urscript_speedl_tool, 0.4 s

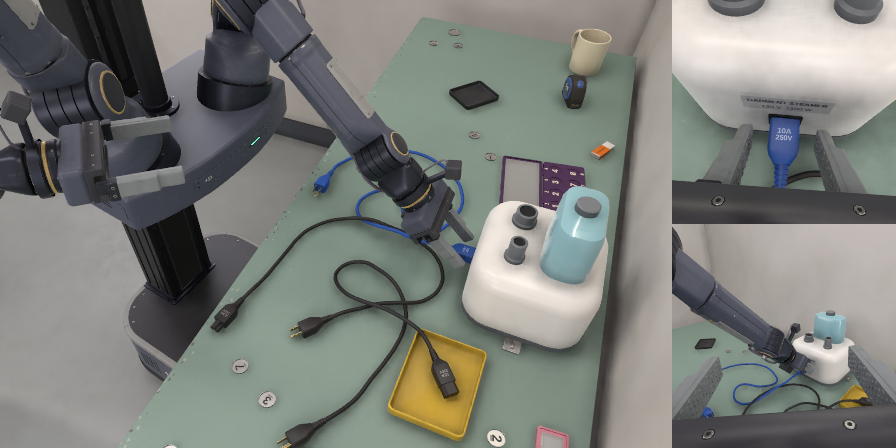R -214 428 532, 94 7 34, 34 -8 -94, 110. L 213 718 616, 65 71 -27, -40 1 -92, 54. Camera 782, -1 73 68, 100 1 0

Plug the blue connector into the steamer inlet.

speedl(in_tool([0.000, 0.000, 0.000, 0.00, 0.00, 0.00]), a=5) # right
rq_move(0) # right
speedl(in_tool([0.004, -0.001, -0.155, 0.00, 0.00, 0.00]), a=5) # left
rq_move(130) # left
